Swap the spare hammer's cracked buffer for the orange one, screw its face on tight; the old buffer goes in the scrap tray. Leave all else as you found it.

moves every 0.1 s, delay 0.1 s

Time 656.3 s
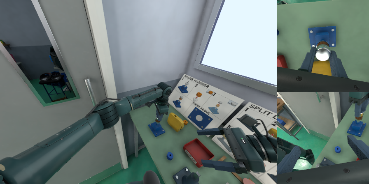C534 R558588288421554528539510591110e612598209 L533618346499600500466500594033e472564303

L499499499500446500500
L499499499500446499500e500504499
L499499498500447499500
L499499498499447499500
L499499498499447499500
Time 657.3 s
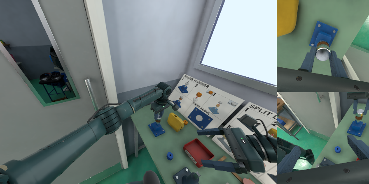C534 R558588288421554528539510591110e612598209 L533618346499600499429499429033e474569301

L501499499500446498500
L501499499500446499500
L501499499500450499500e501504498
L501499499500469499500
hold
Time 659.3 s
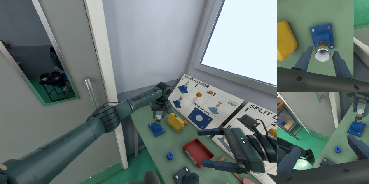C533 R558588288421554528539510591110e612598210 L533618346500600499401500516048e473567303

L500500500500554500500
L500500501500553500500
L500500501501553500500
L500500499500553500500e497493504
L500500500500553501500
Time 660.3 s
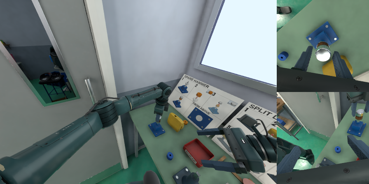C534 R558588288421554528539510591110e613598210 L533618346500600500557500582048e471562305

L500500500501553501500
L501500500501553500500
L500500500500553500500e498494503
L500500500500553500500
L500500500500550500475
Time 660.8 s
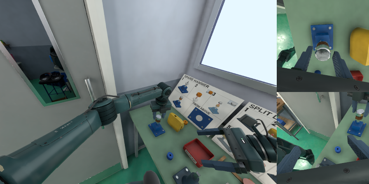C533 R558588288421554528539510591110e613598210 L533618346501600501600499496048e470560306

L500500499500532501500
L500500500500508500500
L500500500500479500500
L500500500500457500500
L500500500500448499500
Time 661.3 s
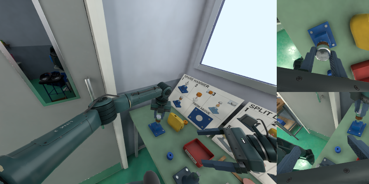C534 R558588288421554528539510591110e613598210 L533618346500600501600500500033e470561305

L500500500500447499500e500501500
L500500500500447499500
L500499500500446499500
L499499500500446499500
L499499500500446499500
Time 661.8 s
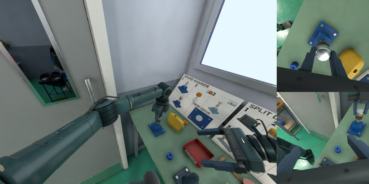C534 R558588288421554528539510591110e612598209 L533618346499600500553500585033e471562305

L499499500500447499500
L499499500500447499500
L499499499500446499500e499502500
L499499499500446500500
L499499499500447500500
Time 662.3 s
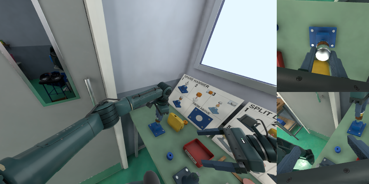C534 R558588288421554528539510591110e612598209 L533618346500600500466500594033e472564304

L499499499500447499500
L499499499500446499500
L499499498499446499500
L499499498499447499500e501503500
L500499498499447499500
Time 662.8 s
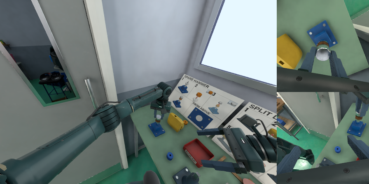C534 R558588288421554528539510591110e612598209 L533618346499600500401499512033e473567302

L500499498499446499500
L500499498499446499500
L500498498500447499500
L500498498500447499500
L501498498500447498500e499505499
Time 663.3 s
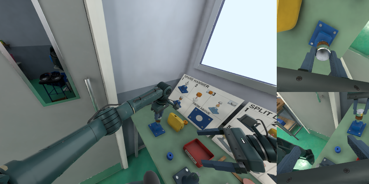C534 R558588288421554528539510591110e612598209 L533618346499600499429499429033e474569301

L501497499500446498500
L501498499500446499500
L501499500500451500500
L500499500500469500500
hold
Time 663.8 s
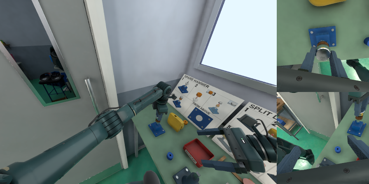C533 R558588288421554528539510591110e613598210 L533617346500600500519500402033e475572300

hold
hold
R497502506499502499460 L500494500
R494505514498505497460 L500486501501500499500
R490508525496509495460 L499473504504502497500
R486509534494513493460 L498461509507504496500
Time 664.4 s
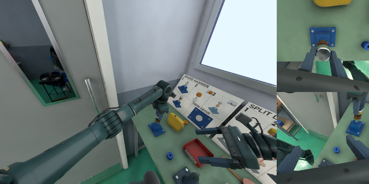C533 R556589291423556530543511590100e613597212 L533614346501600501520501402033e475571300

R483510540493515492463e503498544 L496455516510505496500e487485511
R482511543494517492500e494503550 L494455522511505495500e486482512
R482511544494518492500e486506551 L492457528512506495500e486482511
R482510543495517492500e479506551 L491459532512506495500
R482511543495518493500 L490461535512505495500
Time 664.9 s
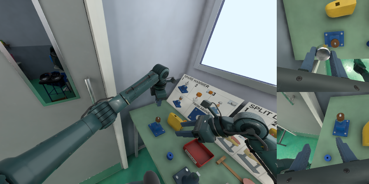C534 R546596314444572542569512571054e610598241 L530590358511597521510520402033e467562306

R482512543496519493500 L489464537513505495500
R482514543497519493500 L489463538513505495500
R483516542497519493500 L489463535512505496500
R484518539497518493500 L492470526510504497500
R486517534498516494500 L495480517507502498500
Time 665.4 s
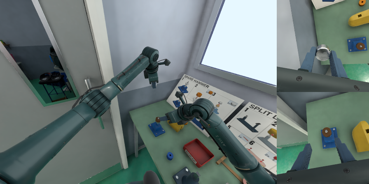C534 R538603335468580551589506546054e597599259 L525571376521590538504538408033e463553309

R490514525499512496500 L498490508504501499500
R494510515500508497500
R497506507e495498505
Re501498502
R500500500500501500500
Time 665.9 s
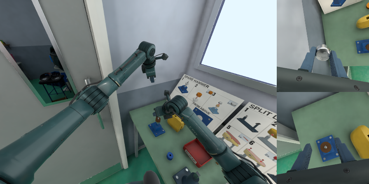C534 R533609347484583554596500528054e587598268 L524566380524587544503545411033e462551309

hold
hold
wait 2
L501500500
hold
L500500500
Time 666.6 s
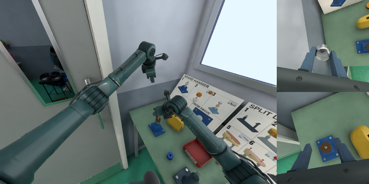C534 R532609347485583554596500527054e587598268 L524566380524587544503544410033e462551309

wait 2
R501509500500500500496 L500500500
R502518499
R502523499
R501524499
R500519500
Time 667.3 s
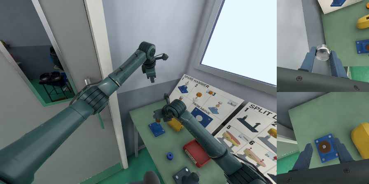C534 R533615347485583554596500527050e587600266 L524566380524587544503544410033e462551309

R500513500
R500507500
hold
hold
R500499500500500500472
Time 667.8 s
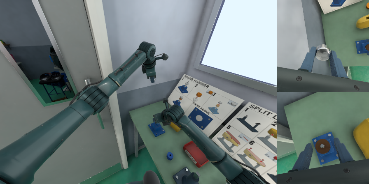C534 R533622347485583554596500527050e588601263 L524566380524587544503544410033e462551309

hold
hold
hold
hold
hold
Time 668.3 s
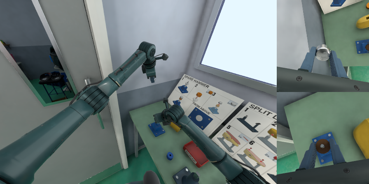C534 R533622347485583554596500527030e588601263 L524566380524587544503544410033e462551309

hold
R500495500
R500489499
R503482497
R508478494500501500500
R519480488500503499500
R531485479500506499500
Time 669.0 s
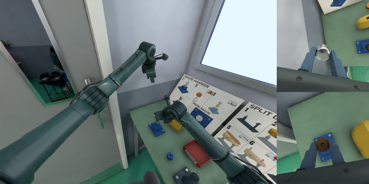C534 R534615345484583553596501527029e589600264 L524566380524587544503544410033e462551309

R536496472500506500492
R540503471500507500500e527504466
R541508470499507500500
R541510470499507500500
R541512471500507500500
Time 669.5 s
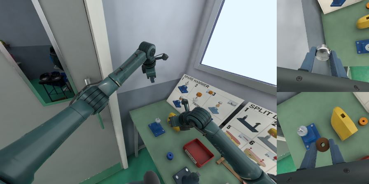C534 R554613331491583555599500516029e603600250 L524566380524587544503544410033e462551309

R540515471500507499500
R538517472500507499500
R536520474500507500500
R534524476500507500500
R530527478500506500500
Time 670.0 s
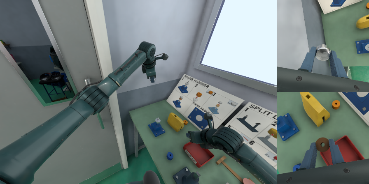C534 R575621316499583556600500502029e617594225 L524566380524587544503544410033e462551309

R522524483500505500500
R514517490500504500500
R507509496
hold
hold
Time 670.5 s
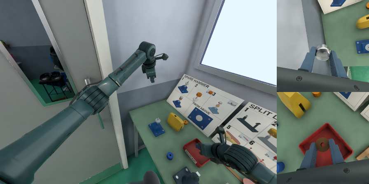C534 R586632308503583556600500494029e621589212 L524566380524587544503544410033e462551309

hold
R500509500
R500518500
R500523500
R500523500
R500518500
